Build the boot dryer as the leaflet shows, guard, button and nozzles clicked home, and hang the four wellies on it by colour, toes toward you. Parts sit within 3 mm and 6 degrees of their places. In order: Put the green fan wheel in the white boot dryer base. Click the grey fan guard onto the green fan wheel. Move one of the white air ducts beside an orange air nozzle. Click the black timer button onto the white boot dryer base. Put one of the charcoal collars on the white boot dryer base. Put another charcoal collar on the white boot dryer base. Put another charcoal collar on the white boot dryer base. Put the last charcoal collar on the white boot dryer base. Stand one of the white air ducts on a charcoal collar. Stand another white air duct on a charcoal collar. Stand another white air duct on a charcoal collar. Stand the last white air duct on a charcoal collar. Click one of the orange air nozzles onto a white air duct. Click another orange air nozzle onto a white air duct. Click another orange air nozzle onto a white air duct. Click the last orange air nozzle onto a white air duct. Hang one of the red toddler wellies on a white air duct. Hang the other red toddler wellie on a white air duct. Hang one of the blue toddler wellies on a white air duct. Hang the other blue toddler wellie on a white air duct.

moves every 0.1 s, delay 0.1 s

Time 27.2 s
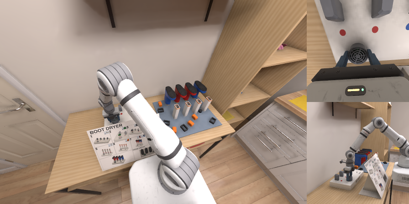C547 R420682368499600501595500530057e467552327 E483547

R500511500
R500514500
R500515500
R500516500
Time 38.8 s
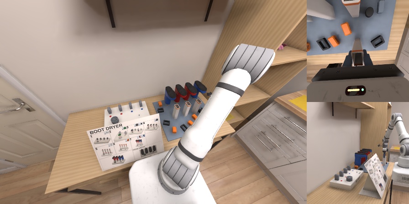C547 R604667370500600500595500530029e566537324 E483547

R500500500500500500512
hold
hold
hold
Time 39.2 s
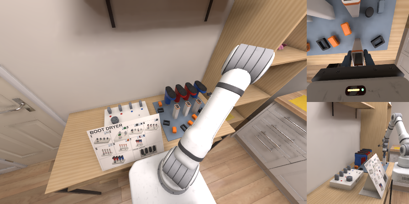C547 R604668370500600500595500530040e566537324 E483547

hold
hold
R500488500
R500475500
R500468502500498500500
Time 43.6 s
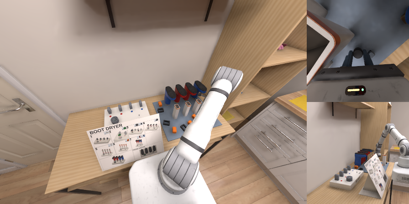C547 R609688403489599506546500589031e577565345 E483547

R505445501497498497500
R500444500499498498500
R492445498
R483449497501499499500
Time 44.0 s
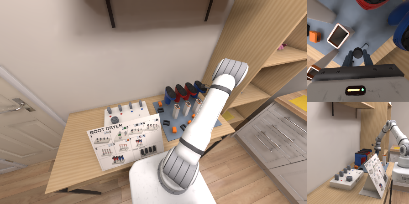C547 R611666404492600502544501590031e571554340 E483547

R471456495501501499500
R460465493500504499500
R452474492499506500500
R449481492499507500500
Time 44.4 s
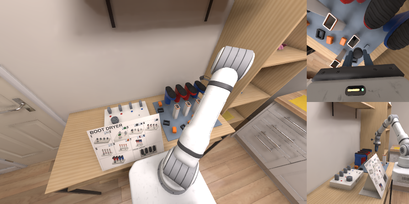C547 R599647402494600504546499589031e561540331 E483547

R447487491499508500500
R446491491499509501500
R445494491498509501500
R446498491498508500500
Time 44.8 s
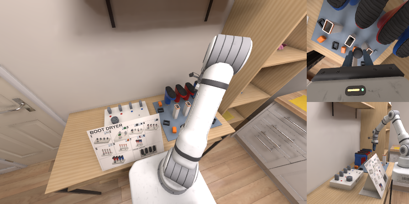C547 R577640398495600503556500583031e548531325 E483547

R445503491497508500500
R445507492497508501500
R446512492497507501500
R447515492498507501500
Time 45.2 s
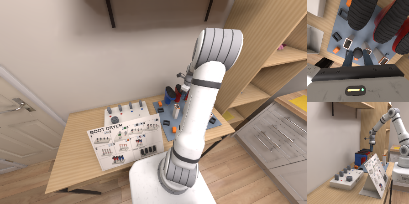C547 R554641394495600500566503575031e538527322 E483547

R448517492498507501500
R448518492498508501500
R448519493499509501500
R448519493501509501500
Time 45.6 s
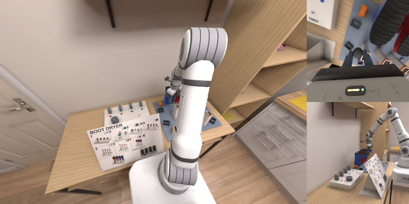C547 R531648391495600497574506567031e529527323 E483547

R448518493502510500500
R448518495502511500500
R448519495503511500500
R448519495504511500500
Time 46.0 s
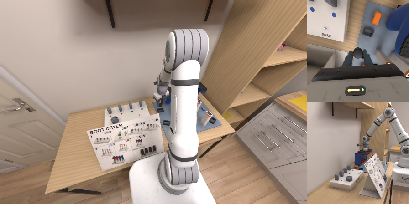C547 R509656388495600500583504555031e519528326 E483547

R448517494504511501500
R448517495504510501500
R448517495504510501500
R450516494505510500500
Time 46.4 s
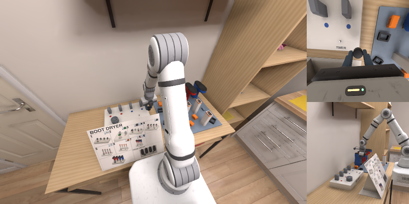C547 R486664385495600507591501542031e508532328 E483547

R460513495504508500500
R473511497503506501500
R487506499
R496502499
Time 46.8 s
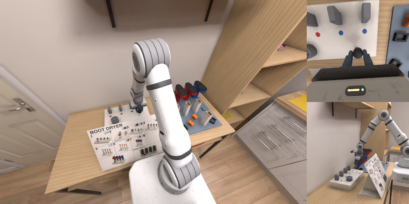C547 R469670383496599513595500531031e497535329 E483547

hold
hold
hold
hold
R500508500
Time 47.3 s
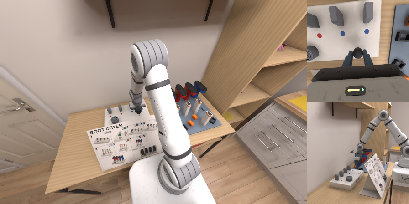C547 R468671383496599513595500530031e496536329 E483547

R500516501
R500518501
R500515500
R501512499501500500500
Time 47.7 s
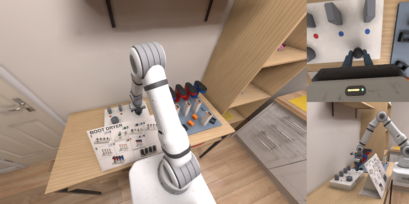C547 R468676383496599513595500530031e494539332 E483547

R500510500
R500509500
R500507500
R500504500
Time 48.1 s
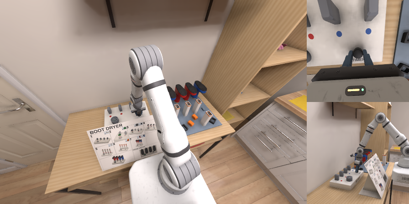C547 R468681383496599514595500530031e493541335 E483547

R500501500
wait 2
R500504500
R500506500
R500508500
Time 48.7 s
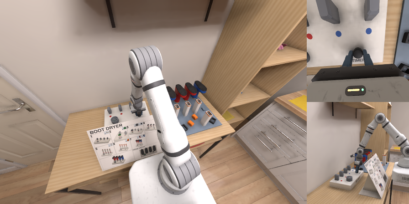C547 R468682383496599514595500530031e492542336 E483547

R500510500
R500510500
R500511500
hold
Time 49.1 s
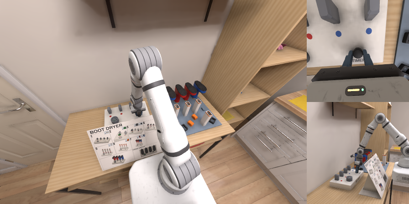C547 R468682384496599514595500530031e492542337 E483547

hold
R501507500
R501503500500500500500
R501500500
R501498500
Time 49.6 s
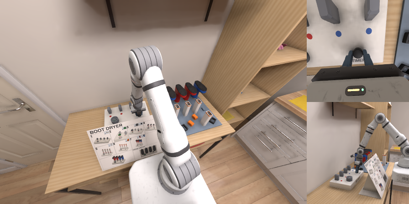C547 R468682383496599514595500530031e493542336 E483547

hold
hold
R501497500500500499513
hold
hold
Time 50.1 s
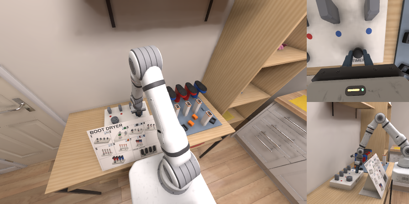C547 R468682383496599514595500530031e493542335 E483547

hold
R500500500
R499501500500500500500
hold
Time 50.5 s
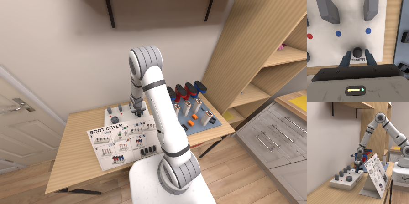C547 R468681383496599514595499530044e493542335 E483547

hold
R501488500
R503478501500500500526
R512476504500501500500
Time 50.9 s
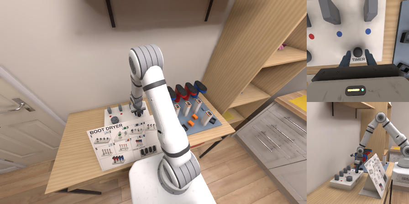C547 R468678383496599514595499530044e493541334 E483547

R523481509500502500500
R536492516500502500500
R545501519500503500500
R549508520500503500500
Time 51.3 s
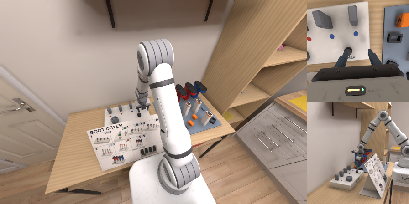C547 R480672388496599515596499528067e500536332 E483547

R548512520500503500500
R548514520500503500500
R547514520500504500500
R546517519500504499500
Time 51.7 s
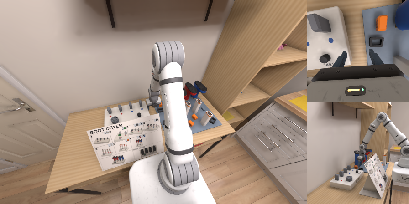C547 R500677397496599514597500523070e511539339 E483547

R541520518500503499500
R529521514
R516519508500501500500
R506511503
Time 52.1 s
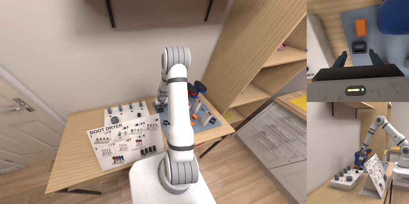C547 R515686403497599514598500519070e520546348 E483547

R501504501
R500500500
hold
R500500500
R500506501
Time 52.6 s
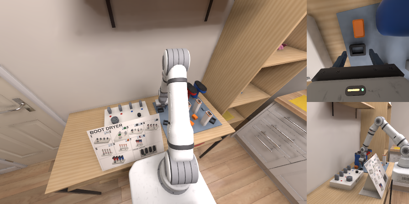C547 R516688404497599514598500519070e521548350 E483547

R499513501
R499516502
R500514502
R500508501
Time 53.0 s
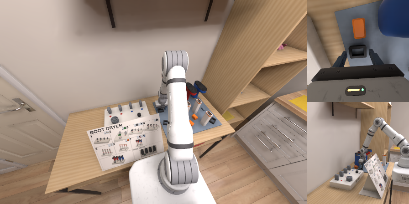C547 R516692405498599514598500519070e521552353 E483547

hold
hold
R500499500500500500480
hold
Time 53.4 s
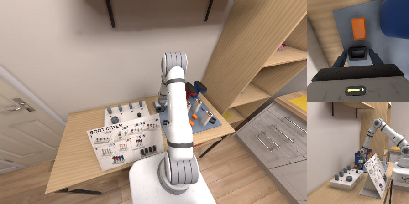C547 R516694405498599514598500519070e520553354 E483547

hold
hold
hold
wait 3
R500488498
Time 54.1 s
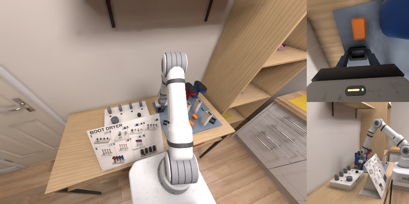C547 R516694405498599514598500519055e520553354 E483547

R497475496500501500500
R489463494500505500500
R478458493500509500500
R467461493500512500500
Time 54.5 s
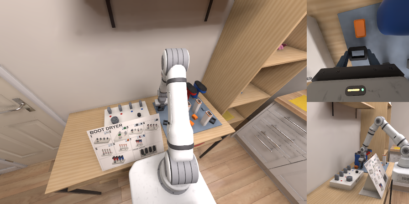C547 R514685404498599514599500516055e519547348 E483547

R459468494500515500500
R454475495499517500500
R452480496499518500500
R451483496500518501500
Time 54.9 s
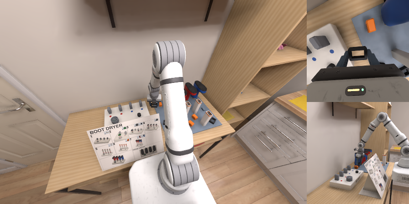C547 R498671401501599514600499495055e510538338 E483547

R450485495500519501500
R450486495500519500500
R450488496500518500500
R451490496500518501500
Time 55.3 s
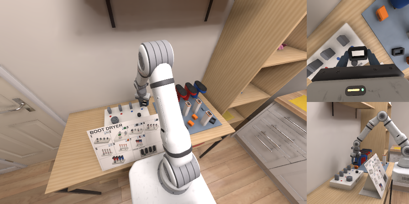C547 R476664399505599513595499468055e499537333 E483547

R451491495500519501500
R451493495500519500500
R450494495500518500500
R451495496500518501500
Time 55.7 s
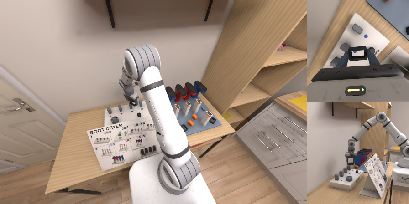C547 R455660397508599512583500444055e489540331 E483547

R451496495500519501500
R451498495500519500500
R450499495500518500500
R450501495500518500500
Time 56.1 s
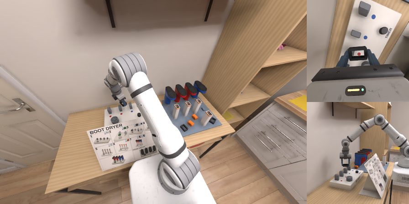C547 R434659395511599509564500423055e477547331 E483547

R451502495501518501500
R452506496501518501500
R455510496500517500500
R467516497500512500500
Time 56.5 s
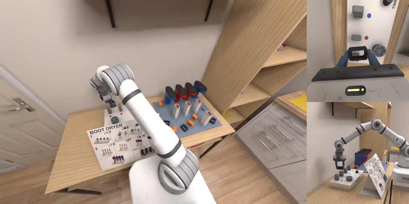C547 R413660392513599506541500409055e466558332 E483547

R482518498500507501500
R494511499
R499503500
hold
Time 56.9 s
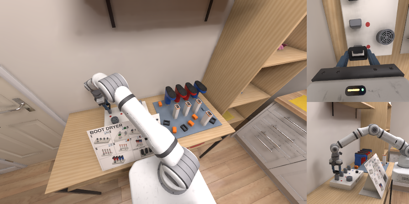C547 R404666391513599504530500404055e459567334 E483547

hold
R500505500
R500511499
R500514499
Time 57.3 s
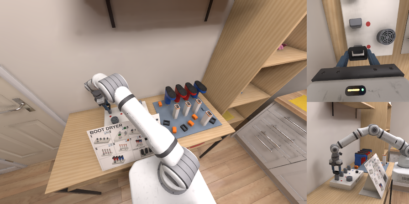C547 R403668391513599504530500405055e459568334 E483547

R500515500
R500518500
R500522500
R500523500
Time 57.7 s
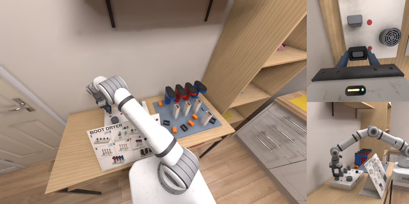C547 R403675391513599504530500405055e458571335 E483547

R500520500
R501514500
R500509500
hold
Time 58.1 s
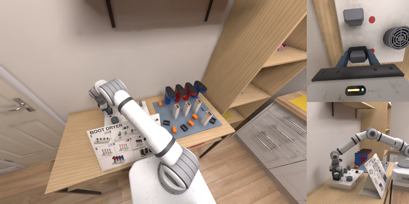C547 R403683391513599504530500405055e456576336 E483547

hold
hold
R500500500500500500513
hold
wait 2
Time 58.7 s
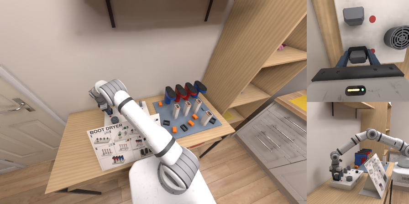C547 R403683391513599504530500405061e456576337 E483547

hold
hold
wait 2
R501487500
R501473500500500500503
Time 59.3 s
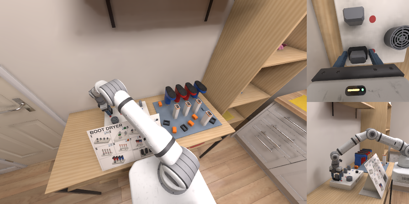C547 R403683391513599504530500405068e456577336 E483547

R503457500500499500500
R508450500500498500500
R517450501500495501500
R528457501499492502500
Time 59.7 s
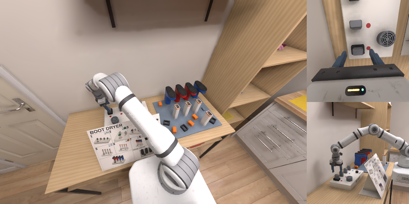C547 R406665392513599505532500405071e460567334 E483547

R539472502498489503500
R548489502498486504500
R552504502498485504500
R553512501498485503500
